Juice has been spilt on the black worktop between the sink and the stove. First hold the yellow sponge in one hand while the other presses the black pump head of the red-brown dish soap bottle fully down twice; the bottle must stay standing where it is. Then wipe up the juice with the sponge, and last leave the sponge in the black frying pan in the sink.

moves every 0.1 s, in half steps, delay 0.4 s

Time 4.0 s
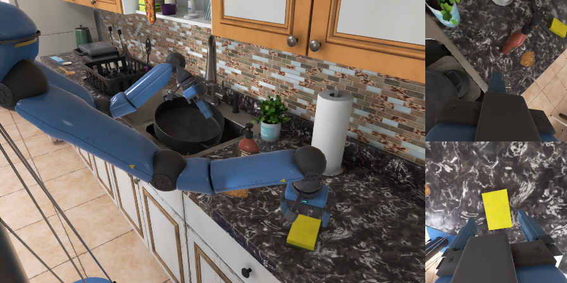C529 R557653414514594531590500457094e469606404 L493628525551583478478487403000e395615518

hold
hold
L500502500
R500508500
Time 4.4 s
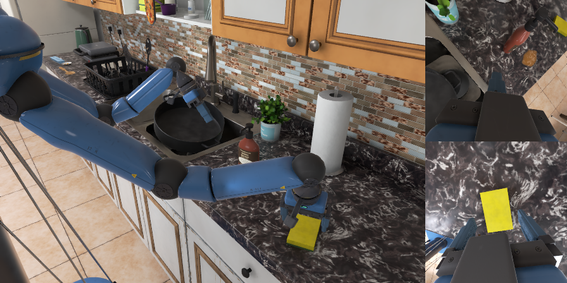C529 R557655414514594531590500457094e470609404 L493629525551583478478487403000e396618518

R500522500500502500500
R499534497
R499536497
R501536498
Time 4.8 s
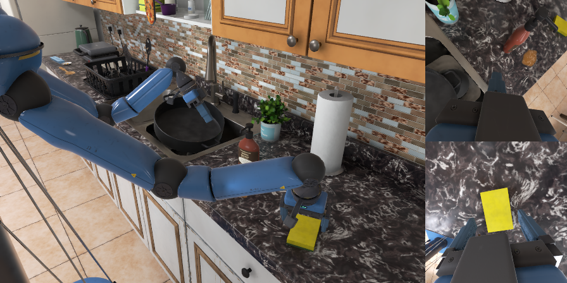C529 R557656414514594531590500457094e470609404 L493629525551583478478487403000e396618518

R501532498499502497500
R501522498
R500510500500500500500
hold
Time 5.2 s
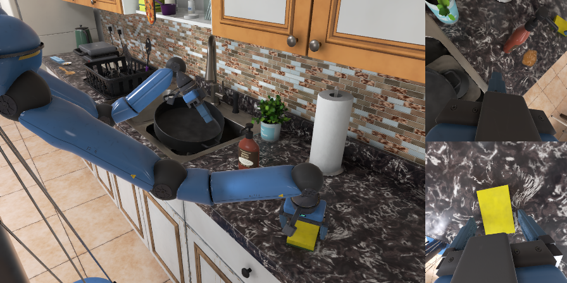C529 R557664414514594531590501457094e469610403 L493629525551583478478487403000e396618518

hold
R498500499500500500460
hold
hold
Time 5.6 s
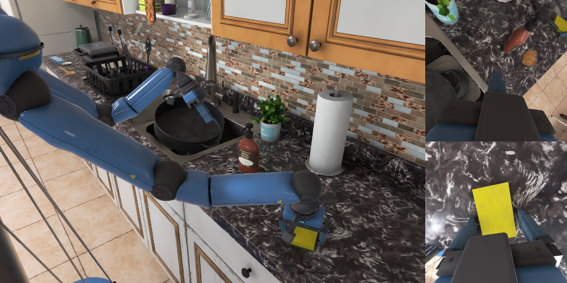C529 R557667413515594530590500456094e469610403 L493630525551583478478487403000e396618518

hold
hold
hold
hold
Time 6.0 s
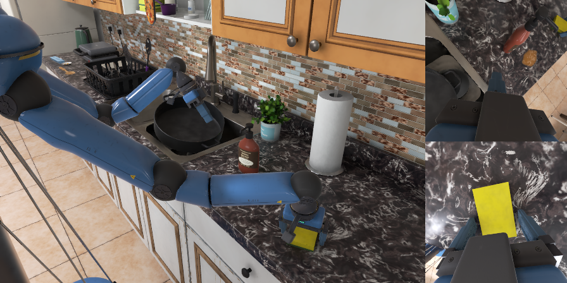C529 R557667413515594530590500456094e469610403 L493630525551583478478487403000e396618518

hold
hold
hold
R493476508 L508494494499504497500
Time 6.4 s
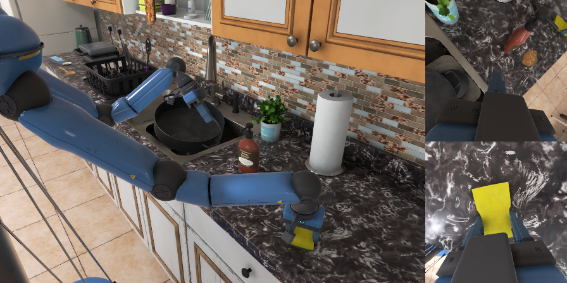C529 R557667413515594530590500456056e469610403 L493629525551583478478487403000e396618518

R487450519 L516486489499508496500
R477434532501502498500 L522480484500510494500
R466430544501504498500 L525476481501512492500
R453450558503508499500 L531472477499514489500
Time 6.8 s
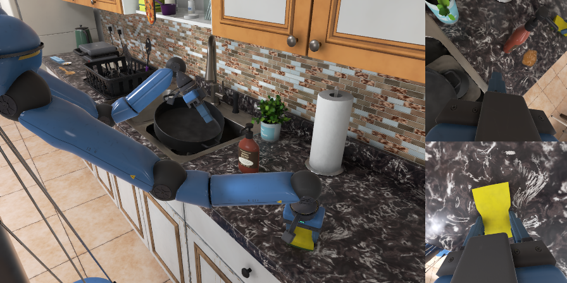C529 R557665414515594530590500456055e468611404 L494629525551583477477487404000e396618518

R443472569503512499500 L536468474499514489500
R435484573503514497500 L538470475499514489500
R433484573503514497500 L538470475499514489500
R432482570505514497500 L536472474499514489500
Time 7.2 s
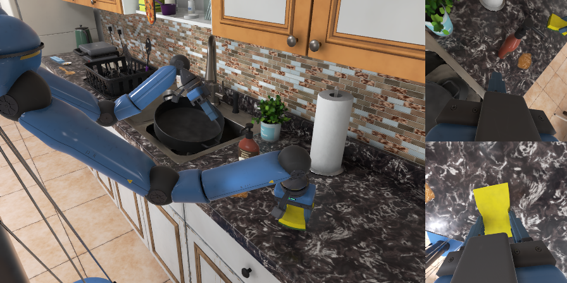C529 R550651423518594530588499453055e462619408 L500624521554579472467489406000e400614518

R432482570505512497500 L537474470500516487500
R432482570505512497500 L535478470500516487500
R432482570505512497500 L536478468499514489500
R434480571504512499500 L537482466499514489500
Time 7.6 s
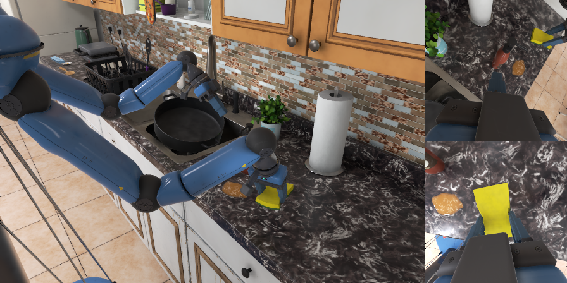C529 R535647439524592530582497443055e450630415 L509618515556575465457491410000e405607517

R436480571504510499500 L536486463500514487500
R437480574507510498500 L530492466499510489500
R440480571506510500500 L525494470499508491500
R456482557504506499500 L516496478501506492500
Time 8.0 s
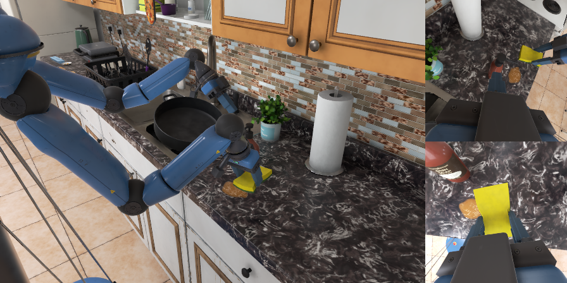C529 R520643454529591530576498436055e440636421 L517613508558570459446496416000e410600516

R470488539503504499500 L511496485500504494500
R484494522 L505498491
R495498509 L503498497
R499498502 L501500498500502500500
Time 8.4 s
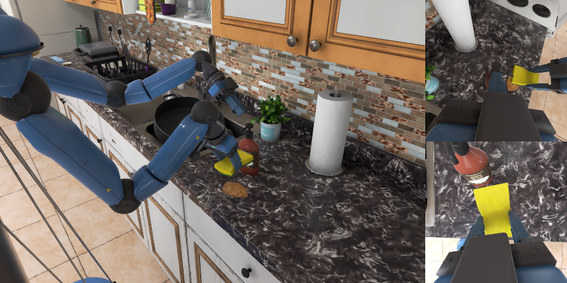C529 R508639469532589532572499430055e433639427 L523612501560566455440500420000e412596514

hold
hold
hold
hold
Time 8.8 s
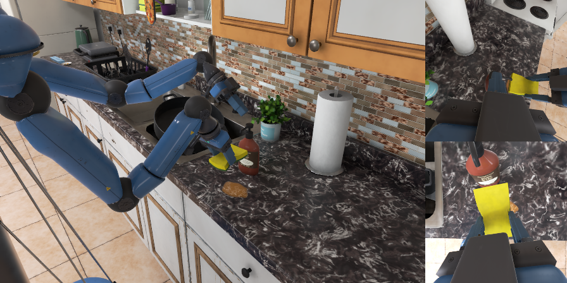C529 R506638472532589532571499430055e432639428 L524612500560565453439500421000e413595513

hold
L498498499
hold
hold
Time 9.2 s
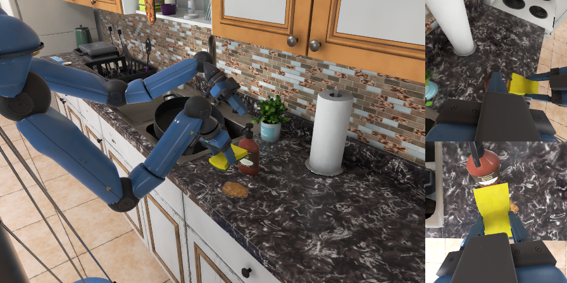C529 R505638472532589532571499430055e432639428 L524612500560565453438500421000e413595513

hold
R514500515502500501500 L516510491500498500500
R528500529 L530520480
R533500532 L525528483
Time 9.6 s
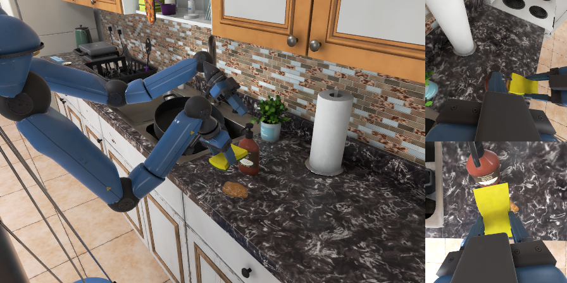C529 R506638472532589532571499430055e432639428 L524612500560565453438500421000e413595513

R530500529 L514532490
R517498518 L506530496
L501528498
L497536501
